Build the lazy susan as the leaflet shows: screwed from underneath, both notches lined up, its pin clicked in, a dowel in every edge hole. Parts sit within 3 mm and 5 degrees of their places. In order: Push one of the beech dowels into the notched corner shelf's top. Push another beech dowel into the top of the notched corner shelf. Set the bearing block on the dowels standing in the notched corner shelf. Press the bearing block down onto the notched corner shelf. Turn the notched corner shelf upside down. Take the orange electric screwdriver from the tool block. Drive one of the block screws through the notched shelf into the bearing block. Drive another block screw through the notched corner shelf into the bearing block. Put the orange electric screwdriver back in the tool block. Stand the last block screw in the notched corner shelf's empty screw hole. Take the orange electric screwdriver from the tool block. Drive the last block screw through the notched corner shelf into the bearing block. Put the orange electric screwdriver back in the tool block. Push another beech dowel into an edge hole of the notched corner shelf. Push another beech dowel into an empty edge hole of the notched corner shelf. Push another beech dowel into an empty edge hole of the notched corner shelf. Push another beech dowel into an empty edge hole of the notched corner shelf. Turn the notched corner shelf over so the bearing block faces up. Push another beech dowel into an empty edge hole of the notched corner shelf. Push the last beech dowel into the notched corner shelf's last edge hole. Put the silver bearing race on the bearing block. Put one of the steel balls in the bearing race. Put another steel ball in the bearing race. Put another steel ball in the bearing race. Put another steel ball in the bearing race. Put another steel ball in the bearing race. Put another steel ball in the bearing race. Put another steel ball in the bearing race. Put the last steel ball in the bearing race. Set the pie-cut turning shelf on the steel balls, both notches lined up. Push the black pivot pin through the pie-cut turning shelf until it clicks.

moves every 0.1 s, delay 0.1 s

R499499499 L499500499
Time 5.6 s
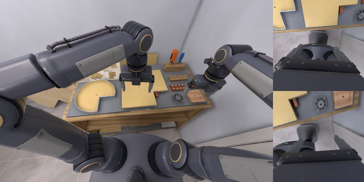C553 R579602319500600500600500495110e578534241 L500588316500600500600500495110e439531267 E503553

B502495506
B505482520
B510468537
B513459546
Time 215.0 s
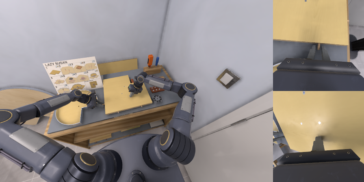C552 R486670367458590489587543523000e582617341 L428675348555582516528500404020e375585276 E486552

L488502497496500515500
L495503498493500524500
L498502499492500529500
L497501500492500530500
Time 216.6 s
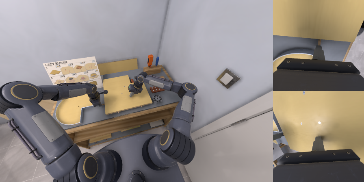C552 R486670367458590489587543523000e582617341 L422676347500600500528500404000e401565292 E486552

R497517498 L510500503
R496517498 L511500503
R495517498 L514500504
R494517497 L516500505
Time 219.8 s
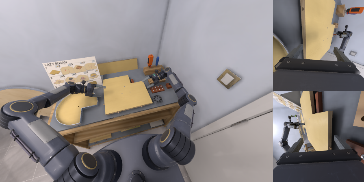C552 R520663395415546476545589513109e588637333 L428659370582553523551415515110e382589287 E486552

L501504499500500500500
hold
L500500499
hold
hold
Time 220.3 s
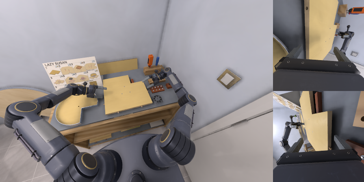C552 R519663396415547476545588513109e588637333 L429663370582553523551415515110e381592289 E486552

L500499498
R501499499
L500500498
hold
hold
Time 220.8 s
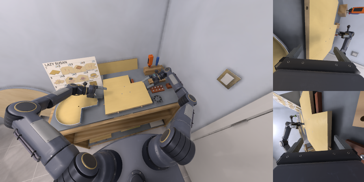C552 R520663396415547476545588513109e588637333 L429663370582553523551415515110e381592288 E486552

hold
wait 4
Re502488503
Re505477504
Re504473505
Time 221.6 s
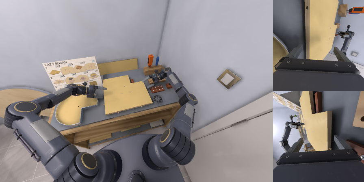C552 R520663396415547476545588513109e589635333 L429663370582553523551415515110e381592288 E486552

Re502475504
Re500475504
Re497475506
Re496478505
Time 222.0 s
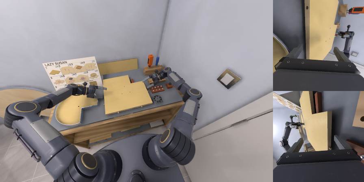C552 R520663396415547476545588513109e591624335 L429663370582553523551415515110e381592288 E486552

Re494478506
Re492478506 Le500502501
Re490477506
Re489480506
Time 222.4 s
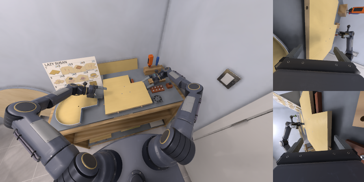C552 R520662396415547476545589513109e589613336 L429663370582553523551415515110e381592288 E486552

Re487481506
Re485482507
Re484482506
Re483484506
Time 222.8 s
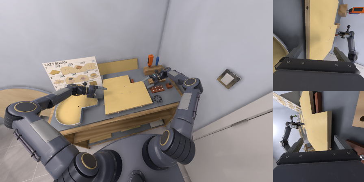C552 R520663396415547476545589513109e584604339 L429663370582553523551415515110e381592288 E486552

Re482486506
Re481489507
Re481490506
Re482492506
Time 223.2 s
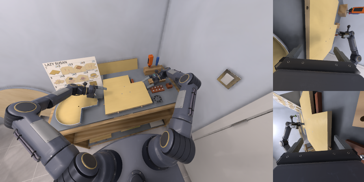C552 R520663396415547476545589513109e577597341 L429663370582553523551415515110e381592288 E486552

hold
hold
hold
hold
R495502497 L506502501
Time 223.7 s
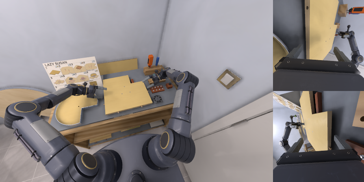C552 R520663396415547476545588513109e573595342 L429663370582553523551415515110e381592288 E486552

R490505496500499499500 L511504503
R487505496 L514505503
R487505496 L513504503
R487504495 L512502502501499499500
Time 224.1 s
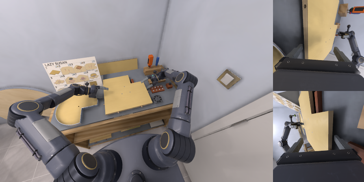C552 R516665395415547476545588513109e571595342 L433665371582553523551415515110e382593290 E486552

R489501495500500501500 L509498501501500497500
R494494497499500504500 L503491500502500494500
R500487499498500507500 L500483499503500491500
R504480500497500511500 L498477499504500487500
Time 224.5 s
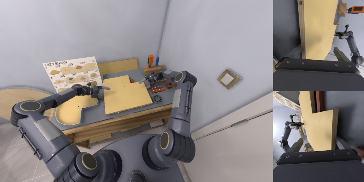C552 R512665393414545475544589512110e571595343 L436665372584549524547413514110e382595291 E486552

R504475500497500514500 L496476497505500484500
R504477500496500515500 L495477497505500483500
R504478500496500516500 L495478497505500483500
R505478500496500517500 L495479497505500483500
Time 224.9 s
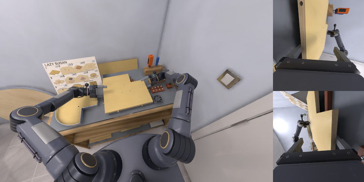C552 R514658394408528473527596507110e574600342 L434658371592529526528404508110e378601286 E486552

R505478500496500517500 L495479497505500483500
R504481500496500514500 L495481498505500485500
R503484500497500511500 L497484498504500488500
R501489499 L499490498
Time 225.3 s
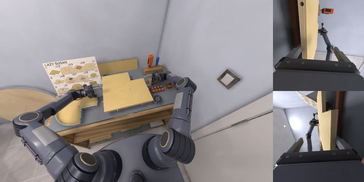C552 R517651394404506472506600501110e577608342 L431651370596506528506400502110e375610284 E486552

R499493498500500503500
L501495499501501498500
hold
hold
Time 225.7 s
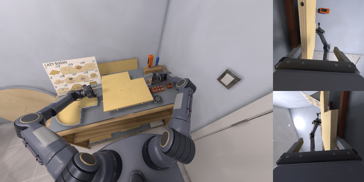C552 R517649395404501473501600500110e577609342 L430649370596501528501400500110e375612283 E486552

R499496498500500501460 L502495499501500499460
R499496498500500501460 L502495499501500499460
R499496498500500501460 L502496499501500499460
hold
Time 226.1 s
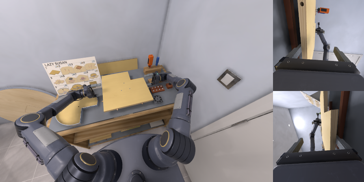C552 R517649394404501473501600500110e577609342 L430649370596501528501400500110e375612283 E486552

hold
R499496498500500501460 L502495499500500499460
R498497498500500501460 L502496499500500499460
R498497499500500501460 L502496499501500499460
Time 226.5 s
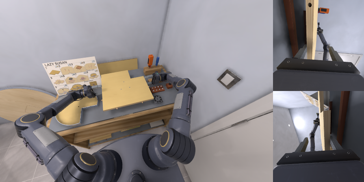C552 R518649394404501473501600500066e577609342 L430649370596501528501400500068e375612283 E486552

R498496499500500501460 L502496499501500499460
R498496498500500501462 L502496499500500499460
hold
hold
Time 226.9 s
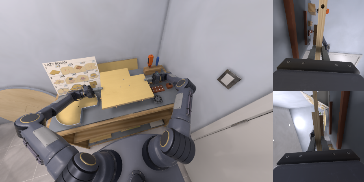C552 R517649395404501473501600500018e577610342 L430649370596500528500400500018e375612283 E486552

hold
hold
R499485498496500499500 L503484499496500498500
R499473498490500498500 L503473499491500497500
R498466499486500496500 L502465499486500495500
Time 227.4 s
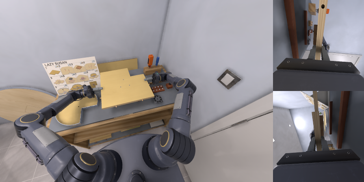C552 R518648394404500473501600497018e578609341 L430648370596501528500400503018e375611283 E486552

R498465499483500495500 L501464500484501494500
R498464499481500495500 L501462500481501494500
R499463499478500494500 L502462500479501493500
R499464499476500493500 L502463499476500492500
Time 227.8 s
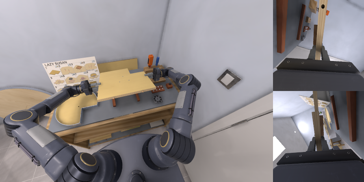C552 R517634395404500473508595471018e578599340 L430634370596501528493404529018e375600282 E486552

R498464499474500493500 L502463500474500491500
R498465499471500492500 L502463500472501491500
R498467499470500492500 L502465500470501490500
R498471499468500492500 L502468500469500490500
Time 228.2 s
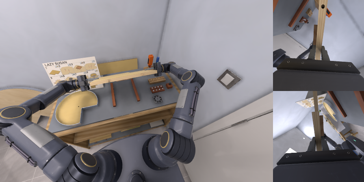C552 R517621395404500473518575436018e577590338 L430621371596501528482425564018e378589282 E486552

R498474498467500491500 L502472500468500489500
R498478499466500491500 L502477500466500489500
R498483499465500491500 L502482501466500489500
R498490499465500490500 L501488501465500489500
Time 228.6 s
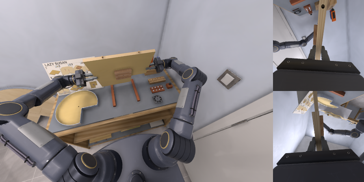C552 R517611396404500473526532409018e575584337 L430611371596501527475468591018e382581282 E486552

R498495498466500491500 L501493501466500489500
R498501498465500491500 L502499500466500489500
R498506499465500491500 L502505500466500489500
R498512499466500491500 L502511501467499489500
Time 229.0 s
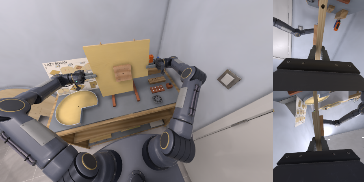C552 R517610396404500473526476406018e574583337 L430610371596501526474524594018e384579284 E486552

R498516499467500491500 L501515501467499489500
R498521498467500491500 L501520501468499490500
R498524498469500492500 L501522501470499490500e499517510
R498528498470500492500 L501526501471499491500
